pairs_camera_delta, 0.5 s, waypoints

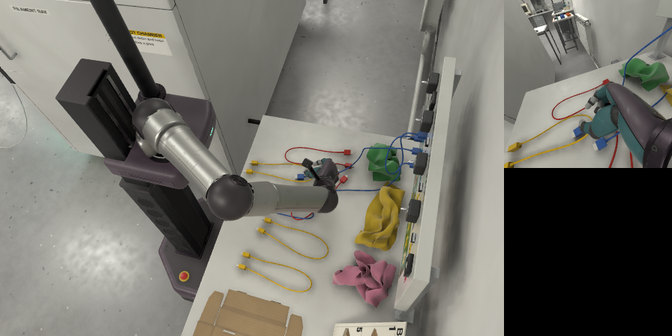R 196 -1 1384, -40 -5 91, 76 -57 30, 14, tips 15 26 124, 15 67 126, 7 44 74, -10 41 66, -22 39 60. Base. Camera 1276, -14 -50 -85

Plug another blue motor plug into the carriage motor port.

position x=+15 y=+3 z=+7 rotation rx=-2.9 ry=-14.3 rz=-32.3 thumb thumb_x=+0 thumb_y=+0 thumb_z=+0 index index_x=+0 index_y=+0 index_z=+0 middle middle_x=+0 middle_y=+0 middle_z=+0 ring ring_x=+0 ring_y=+0 ring_z=-1 little little_x=+0 little_y=+0 little_z=+0
